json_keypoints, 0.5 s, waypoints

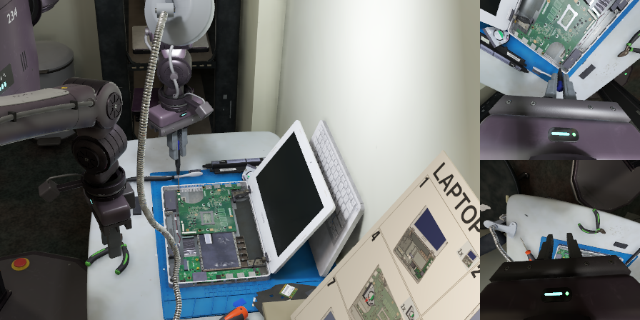R 365 -161 150, 0 0 -100, -64 77 0, 26. L 387 169 123, 1 0 -100, -60 -80 -1, 11. Base. Camera 718 -893 916, -14 79 -59, 98 21 4
{"right": {"points": [365.5, -161.2, 270.4, 380.4, -178.9, 150.4, 350.6, -143.3, 150.4]}, "left": {"points": [386.0, 169.3, 243.5, 378.0, 157.2, 123.4, 396.4, 181.6, 123.6]}, "base": [0.0, 0.0, 0.000]}

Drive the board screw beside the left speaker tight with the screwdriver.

{"right": {"points": [365.2, -161.3, 270.2, 380.1, -179.1, 150.1, 350.2, -143.5, 150.2]}, "left": {"points": [386.5, 169.2, 234.4, 381.8, 161.2, 114.3, 392.7, 177.9, 114.4]}, "base": [0.1, 0.1, 0.000]}
